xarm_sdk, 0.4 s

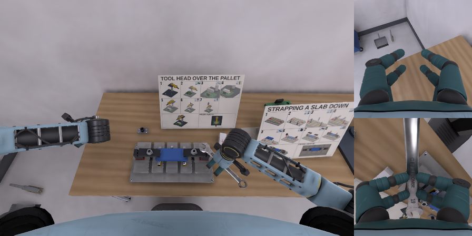R 316 -178 938, 3 -2 -100, -66 75 -3, 9, tips 19 -13 107, 19 12 108, -19 13 108, -19 -14 107. L 414 390 1029, 32 69 -65, 91 -42 0, 30, tips 18 23 131, 19 -23 131, -19 -23 131, -19 23 131. Base. Head 0 57. Camera 122 0 1588, 54 0 -84, 0 -100 0
right.set_servo_cartesian([316.0, -178.3, 937.6, -178.3, 0.6, -139.0])
right.set_gripper_position(71)
right.move_thumb(18.6, -13.4, 107.3)
right.move_index(18.6, 12.1, 107.7)
right.move_middle(-18.6, 12.8, 107.7)
right.move_ring(-18.6, -13.6, 107.1)
left.set_servo_cartesian([414.3, 389.5, 1029.4, 180.0, -49.8, 65.2])
left.set_gripper_position(230)
left.move_thumb(18.3, 22.9, 130.8)
left.move_index(18.6, -23.5, 130.6)
left.move_middle(-18.6, -22.8, 130.7)
left.move_ring(-18.6, 22.9, 130.8)
base.move(0.0, 0.0, 0.0)
head.move(0.0, 57.2)

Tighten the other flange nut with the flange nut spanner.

right.set_servo_cartesian([303.3, -175.8, 902.9, -178.7, 0.3, -134.0])
right.set_gripper_position(0)
right.move_thumb(18.6, -4.9, 100.4)
right.move_index(17.6, -1.9, 94.7)
right.move_middle(-19.6, -1.2, 95.7)
right.move_ring(-19.6, 1.7, 93.6)
left.set_servo_cartesian([414.4, 389.6, 1029.3, 180.1, -49.7, 65.1])
left.set_gripper_position(228)
left.move_index(18.6, -23.3, 130.5)
left.move_ring(-18.6, 22.6, 130.6)
base.move(0.0, -0.1, 0.0)
